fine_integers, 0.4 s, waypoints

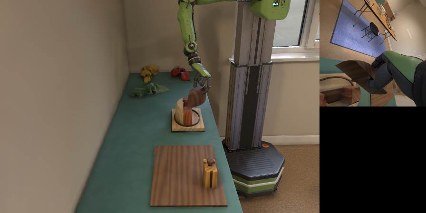R 354 -512 990, 21 -30 -93, 72 69 -6, 33, tips 16 23 124, 24 71 125, 7 70 125, -11 43 56. Base. Camera 1604 -892 1547, -89 12 -44, 15 99 -4
35400,-51193,99034,10964,25944,-2821,3257,1572,2293,12435,2369,7128,12535,683,6971,12496,-1075,4330,5597,0,0,0

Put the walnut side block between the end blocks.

31997,-51759,100180,4513,27588,-1031,1790,1737,5198,11505,2195,5640,12142,601,5489,11915,-1079,4338,5599,-7,0,3
